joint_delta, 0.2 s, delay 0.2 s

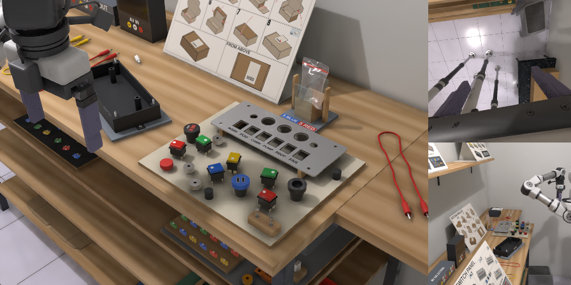R joints 9 116 55 123 49 101 36, 282 -303 309, 0 0 -100, 0 -100 0, 110. Torso joints 633. Base. Camera -75 -855 736, 62 50 -60, 61 -79 -4

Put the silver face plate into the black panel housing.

R498500497502499500499500 B515464463
